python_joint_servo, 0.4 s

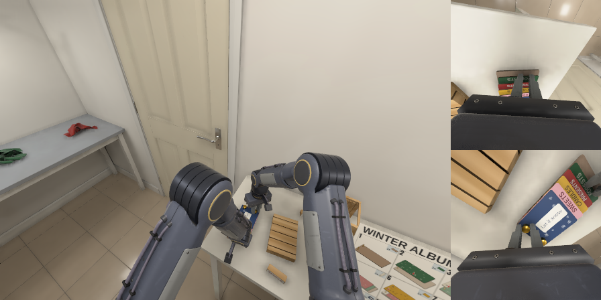R joints -11 57 -9 83 -17 43 -1, 546 -144 39, 0 1 -100, -34 94 1, 17. L joints -47 64 -13 107 -70 20 78, 431 -39 20, 37 4 -93, 43 88 21, 12. Torso joints 568. Base. Camera 59 -1 775, 79 0 -61, 0 -100 0
right.servo_j([-0.187, 1.001, -0.162, 1.443, -0.303, 0.759, -0.026])
right.gripper.move(0.017)
left.servo_j([-0.824, 1.115, -0.232, 1.868, -1.222, 0.349, 1.360])
left.gripper.move(0.012)
torso.move(0.568)
base.move(0.000, 0.000, 0.000)

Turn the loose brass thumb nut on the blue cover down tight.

right.servo_j([-0.313, 1.034, -0.362, 1.436, -0.058, 0.743, 0.666])
right.gripper.move(0.000)
left.servo_j([-0.823, 1.122, -0.234, 1.865, -1.222, 0.348, 1.361])
